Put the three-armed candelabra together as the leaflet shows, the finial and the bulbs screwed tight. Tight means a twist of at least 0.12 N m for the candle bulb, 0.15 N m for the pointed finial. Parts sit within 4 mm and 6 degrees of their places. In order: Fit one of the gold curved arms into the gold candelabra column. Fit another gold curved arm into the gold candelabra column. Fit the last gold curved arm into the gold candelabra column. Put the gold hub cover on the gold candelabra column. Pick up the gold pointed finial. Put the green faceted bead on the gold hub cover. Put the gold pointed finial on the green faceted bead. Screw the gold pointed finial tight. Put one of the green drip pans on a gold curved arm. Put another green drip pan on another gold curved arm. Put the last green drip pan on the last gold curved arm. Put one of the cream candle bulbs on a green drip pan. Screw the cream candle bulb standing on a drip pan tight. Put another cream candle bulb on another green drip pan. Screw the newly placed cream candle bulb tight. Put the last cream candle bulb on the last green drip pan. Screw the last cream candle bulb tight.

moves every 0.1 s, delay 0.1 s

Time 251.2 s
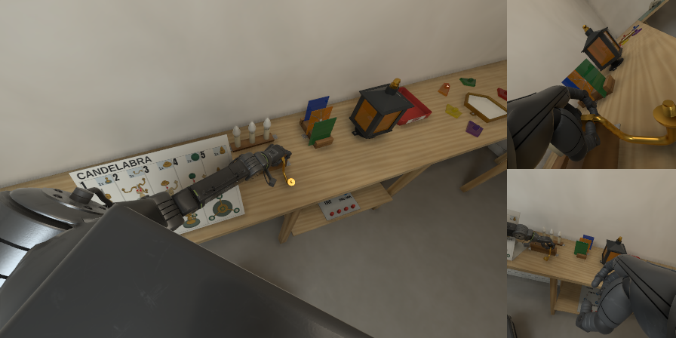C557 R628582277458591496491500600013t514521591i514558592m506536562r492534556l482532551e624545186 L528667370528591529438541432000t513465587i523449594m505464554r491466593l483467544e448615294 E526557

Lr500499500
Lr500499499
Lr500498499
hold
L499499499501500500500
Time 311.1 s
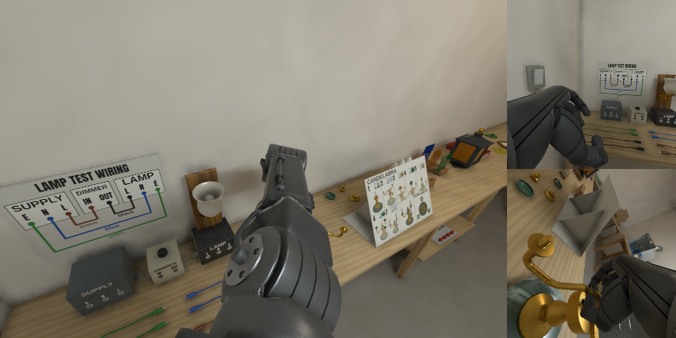C534 R552652403514593466599489511000t514531589i516550594m506536553r491535590l483533544e519567354 L437618198519560577579537451020t513483590i514438591m505464563r492466555l482467550e516607128 E423534

hold
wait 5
R501498499
hold
hold
hold
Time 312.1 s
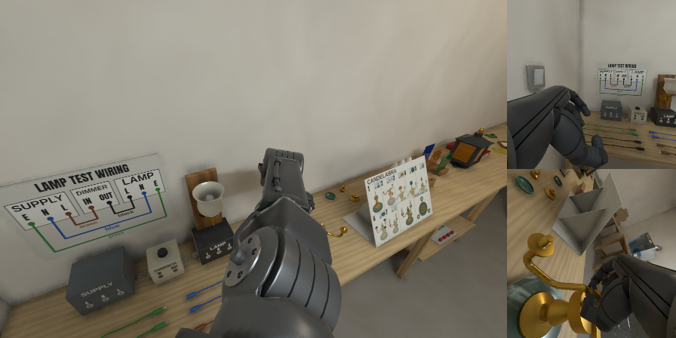C534 R552653403514593465599489510000t514531589i516550594m506536553r491535590l483533544e519569354 L437618198519560577579537451020t513483590i514438591m505464563r492466555l482467550e516607128 E423534

R499499500
R499499501501499500500
R499500501502499500500
R500500500503500500500
R500501499503500500500
R500500499503500500500
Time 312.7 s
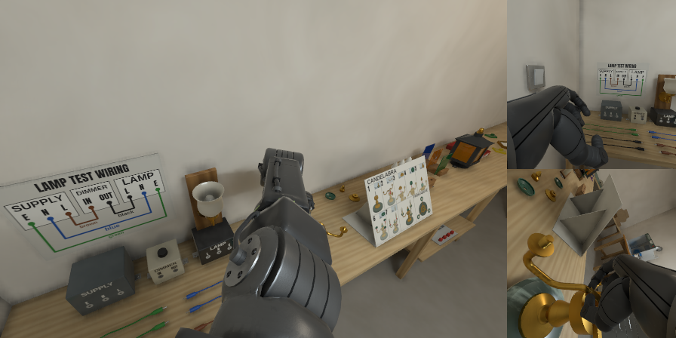C534 R552653403514593466599488511000t514531589i516550594m506536553r491535590l483533544e519569354 L437618198519560577579537451020t513483590i514438591m505464563r492466555l482467550e516607128 E423534

R500500499
hold
hold
hold
R500499499501500501500
R500500499502500501500r500496498
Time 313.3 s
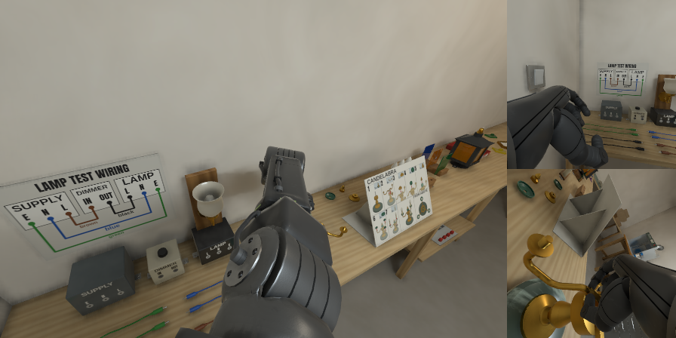C534 R552654403514594469599488510000t514531589i516550594m506536553r491534590l483533544e519568355 L437618198519560577579537451020t513483590i514438591m505464563r492466555l482467550e516607129 E423534

R500501498503500501500r501494498
R500501498504500501500r500495498
R500501498505500501500r500496499
R500501497505500501500i501492496r500501500
R501502497504500501500r500504502
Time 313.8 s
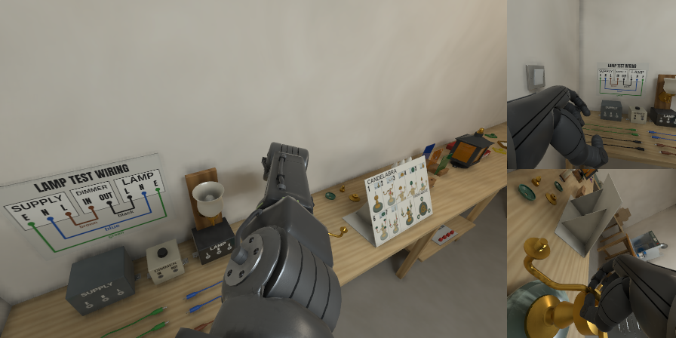C534 R552654403513595473599489510000t515531589i516550594m506536553r491528587l483533544e520566354 L437618198519560577579537451020t513483590i514438591m505464563r492466555l482467550e516607128 E423534

R501504497503500501500
R501505498503500501500r499506503
R500505498r499506504
R501505498r499507505
R501504498501500500500r498507506
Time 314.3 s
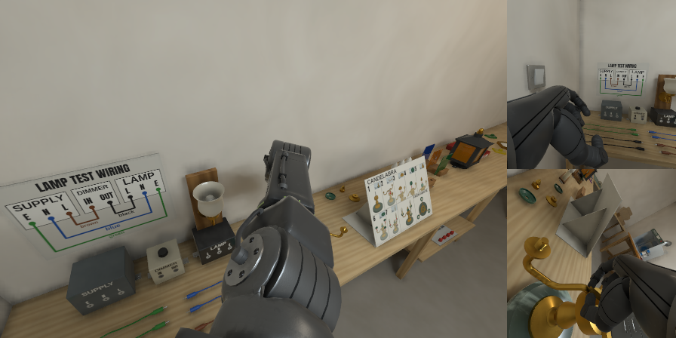C534 R552655404512596477599490509000t514531588i518551594m506536553r492531587l483533544e522565355 L437618198519560577579537451020t513483590i514438591m505464563r492466555l482467550e516607129 E423534

Ri500494497r499507506
hold
Rr500498499
Rr500496498
R501500499t501504497i500496498r500498499
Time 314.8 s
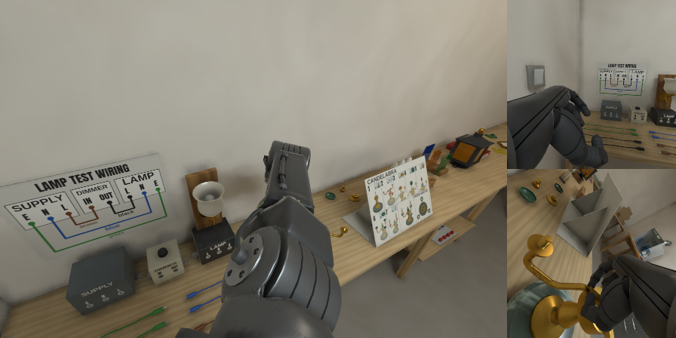C534 R552656403512597477599490509000t515532588i518552594m506536553r491533590l483533544e522565355 L437618198519560577579537451020t513483590i514438591m505464563r492466555l482467550e516607129 E423534

Rt500500501i500499500r500502501
Rt500499500i500501500r500502501
Rt500498500i500502500r500502501
Rt500498500i500503500
Rt500497500i500503499r500501499
Rt500491502i498506498m500500504r501497482l500500502
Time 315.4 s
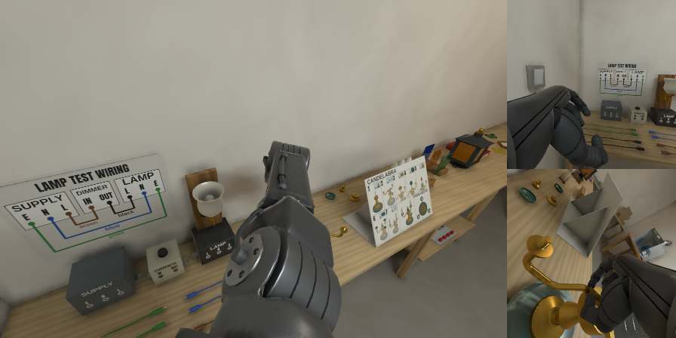C534 R552657403512597477599489509002t514530588i518553595m506536553r491533589l483533544e521565355 L437618198519560577579537451020t513483590i514438591m505464563r492466555l482467550e516607129 E423534

Rt500493503i497504498m500500505r500499473l499500504
Rt500495501i497502498m500499506r501500474l499500505
Rm499500505r500502485l499500504
R500496499t500499500i499499499r500501496l499501505
R499490500m500501502r500501497l499501504
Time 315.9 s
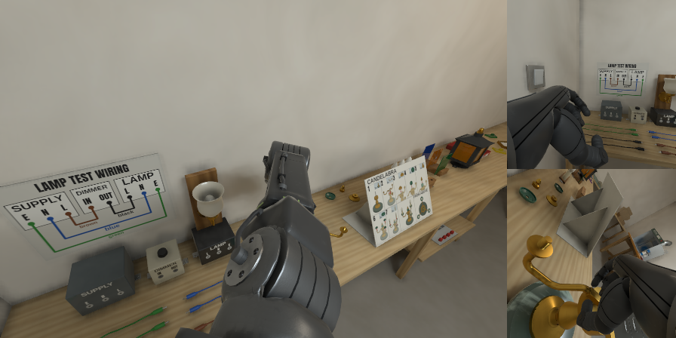C534 R552657403512597477599489509012t514522590i515558592m506536560r492532560l482532548e521565355 L437618198519560577579537451020t513483590i514438591m505464563r492466555l482467550e516607128 E423534

R498482502r500501497l499501504
R497475505r500501497
R496470506m500500501l500500499
R496466507l500499498
R497468506l501499497
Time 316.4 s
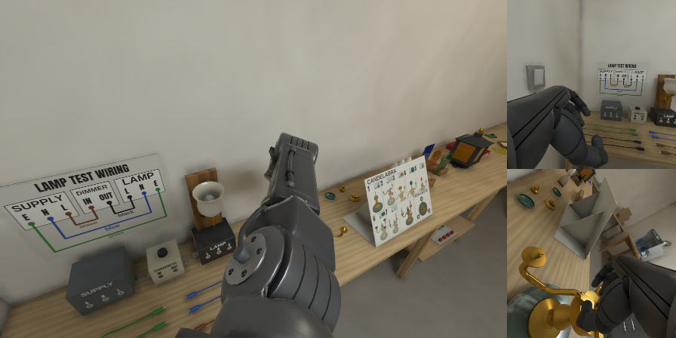C534 R551650405512597477599489509013t514522591i514558592m506536562r492533556l481533553e525560355 L437618198519560577579537451020t513483590i514438591m505464563r492466555l482467550e516607129 E423534

R497472505
R498480503
hold
hold
hold
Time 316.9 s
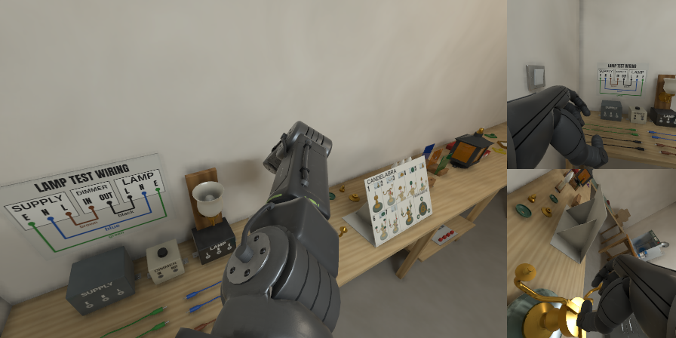C534 R550640407512597477599490509013t514521591i514558592m505536562r492533556l482532550e529554354 L437618198519560577579537451020t513483590i514438591m505464563r492466555l482467550e516607129 E423534

hold
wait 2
R496493497501497503500
R492487494502494505500
R487477490503490509500
R481470486504487512500e532457483
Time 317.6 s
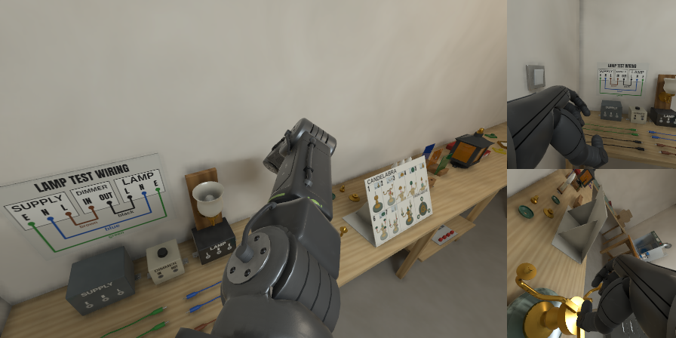C534 R550639407511597478599491511013t514521591i514558592m505536562r492533556l482532550e532552353 L437618198519560577579537451020t513483590i514438591m505464563r492466555l482467550e516607128 E423534

R473465482504484516500
R464465478504481518500
R455468474502479520500
R449472470500478521500
R446476468499478522500
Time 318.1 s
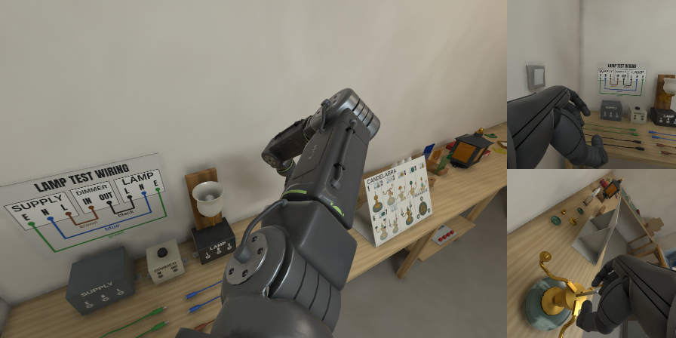C534 R539627401497599484595508531013t514522591i514558592m505536562r492533556l482532550e545535345 L437618198519560577579537451020t513483590i514438591m505464563r492466555l482467550e516607129 E423534

R444478467499478522500
R444479467499478522500
R445479468498479521500
R450481471498481520500
R456484475498483517500
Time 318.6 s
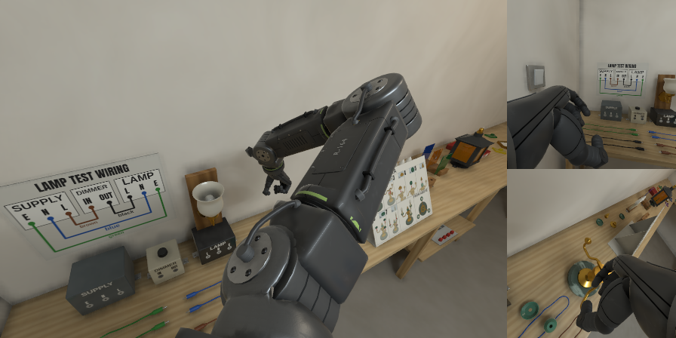C534 R515617387473594478573535559013t514522591i514558592m505536562r492533556l482532550e555528336 L437618198519560577579537451020t513483590i514438591m505464563r492466555l482467550e516607129 E423534

R466488480499487514500
R474491485499490510500
R485494491499494506500
R492497495
hold
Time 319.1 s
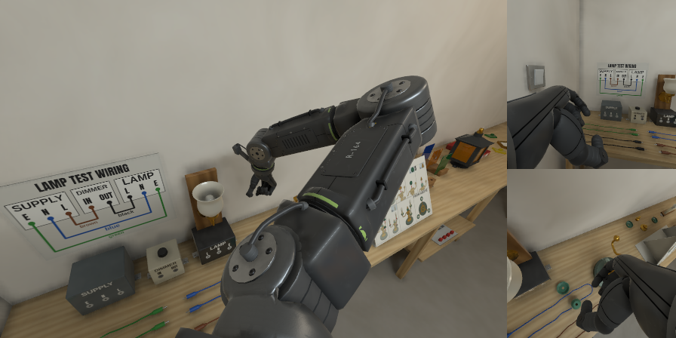C534 R501612379461587471554547570013t514522591i514558592m505536562r492533556l482532550e558528333 L437618198519560577579537451020t513483590i514438591m505464563r492466555l482467550e516607129 E423534

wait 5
R499500499
hold
hold
hold
Rt500499501i500501502
Rt501494507i499507509
Rt500483513i498519513
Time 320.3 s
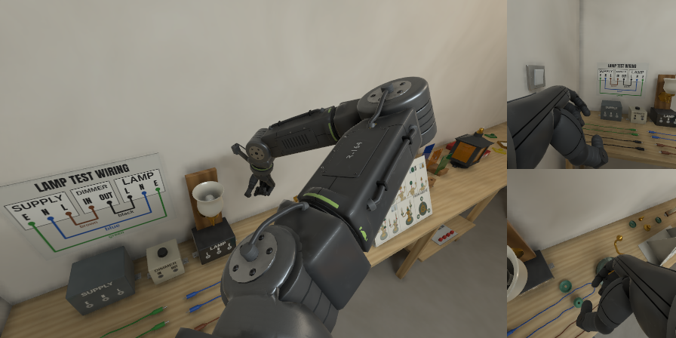C534 R501612379460587470552548570013t514522591i514558592m505536562r492533556l482532550e559528333 L437618198519560577579537451020t513483590i514438591m505464563r492466555l482467550e516607129 E423534

Rt501476512i499525510
Rt500474506i500521504
Rt498483501
Ri501505499
Ri500502499
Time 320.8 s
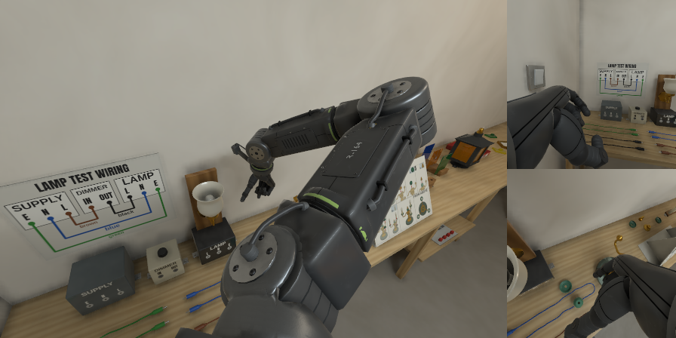C534 R501612379460587470552548570057t514492604i513587605m505536562r492533556l482532550e559528333 L437618198519560577579537451020t513483590i514438591m505464563r492466555l482467550e516607129 E423534

hold
hold
hold
B497499501
B493497503
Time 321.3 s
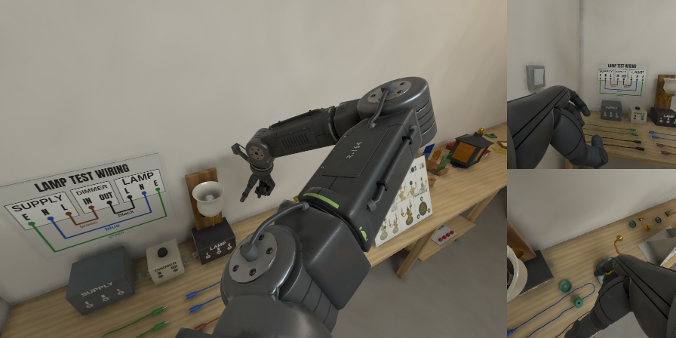C534 R501612379460587470552548570060t513490603i513589604m505536562r492533556l482532550e559528333 L437618198519560577579537451020t513483590i514438591m505464563r492466555l482467550e516607129 E423534

B489495505
B484493507
B479490509
B475488511
B471487512
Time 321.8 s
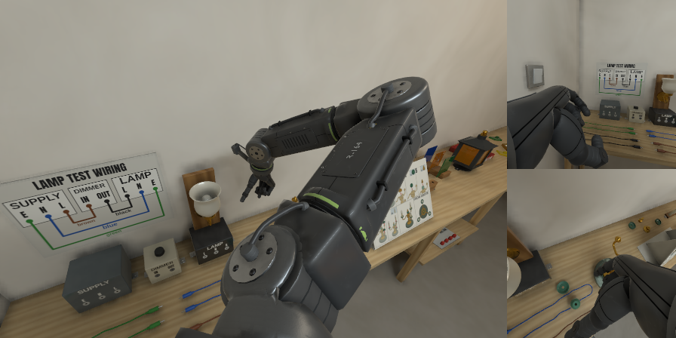C534 R501612379461587470552548570060t513490603i513589604m505536562r492533556l482532550e559528333 L438618198519560577579537451020t513483590i514438591m505464563r492466555l482467550e517607129 E423534

B466485514
B462483516
B459481518
B456479519
B452477520
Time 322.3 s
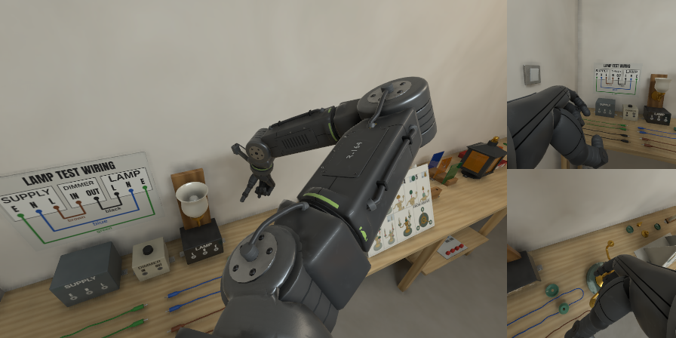C534 R501612379461587470552548570060t513490603i513589604m505536562r492533556l482532550e559528333 L437618198519560577579537451020t513483590i514438591m505464563r492466555l482467550e516607129 E423534

B448476522
B445475524
B443473525
B441472525
B438471526
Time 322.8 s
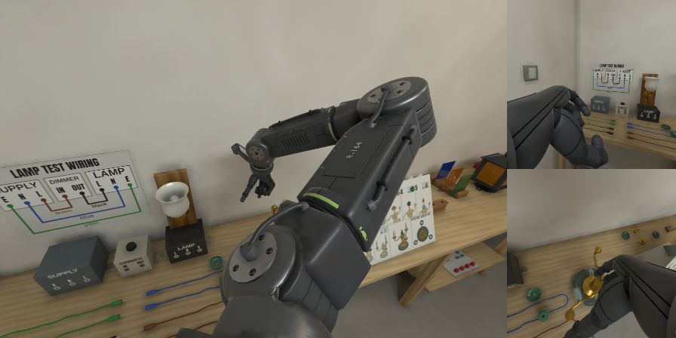C534 R501612379461587470552548570060t513490603i513589604m505536562r492533556l482532550e559528333 L437618198519560577579537451020t513483590i514438591m505464563r492466555l482467550e516607129 E423534

B436470527
B435469528
B434468529
B433468529
B432468529
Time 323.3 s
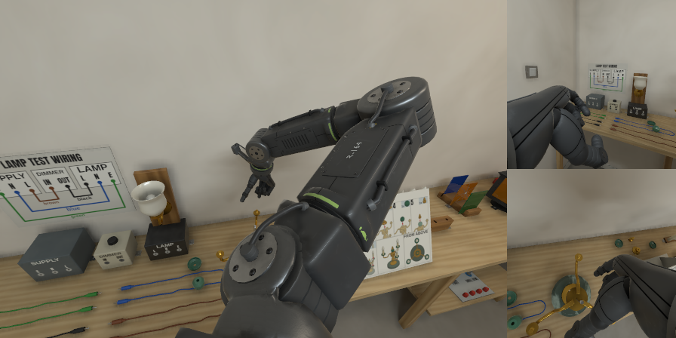C534 R501612379460587470552548570060t513490603i513589604m505536562r492533556l482532550e559528333 L437618198519560577579537451020t513483590i514438591m505464563r492466555l482467550e516607129 E423534

B431468529
B431467530
B431467530
B432467529
B433468528
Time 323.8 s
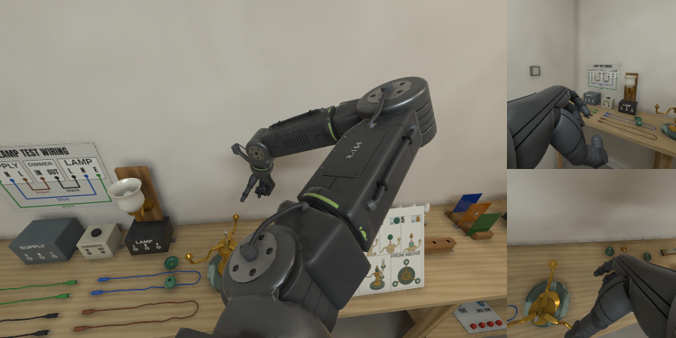C534 R501612379460587470552548570060t513490603i513589604m505536562r492533556l482532550e558528333 L437618198519560577579537451020t513483590i514438591m505464563r492466555l482467550e516607129 E423534

B434469528
B436470528
B438470527
B439471526
B441473525
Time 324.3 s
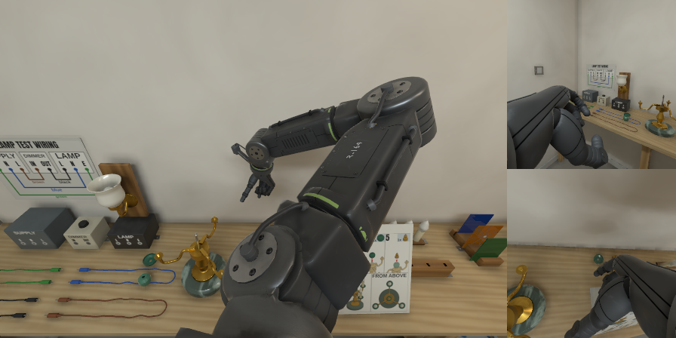C534 R500612379460587470552548570060t513490603i513589604m505536562r492533556l482532550e558528333 L437618198519560577579537451020t513483590i514438591m505464563r492466555l482467550e515607129 E423534

B444474524
B447475523
B450476522
B453478520
B457480518
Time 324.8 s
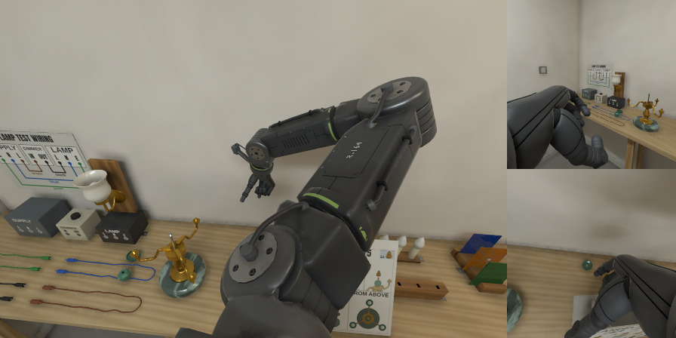C534 R500612379460587470552548570060t513490603i513589604m505536562r492533556l482532550e558528333 L437618198519560577579537451020t513483590i514438591m505464563r492466555l482467550e515607129 E423534

B461482517
B464484515
B468486513
B473487512
B477489510
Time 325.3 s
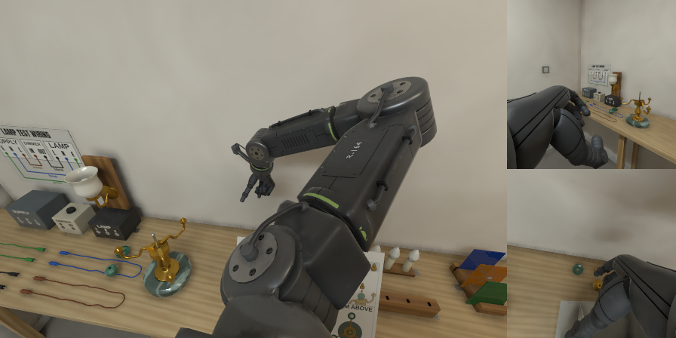C534 R500612379460587470552548570060t513490603i513589604m505536562r492533556l482532550e559528333 L437618198519560577579537451020t513483590i514438591m505464563r492466555l482467550e517607129 E423534

B481492508
B486494506
B491496504
B495498502
hold
